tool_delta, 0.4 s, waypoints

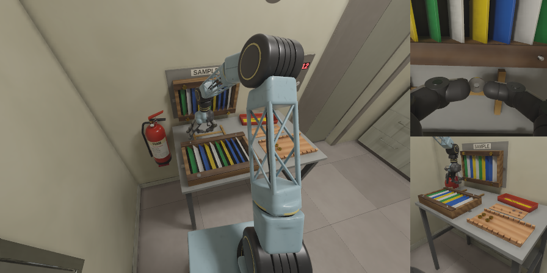R -4 675 733, 0 100 0, -97 0 -22, 14, tips 0 -22 158, 30 100 173, 0 16 160, -30 105 172. Base. Camera 796, 0 70 71, 100 0 0

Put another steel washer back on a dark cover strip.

R509588516499500502486t500504498i500500500m500494497r500505496 B500500500
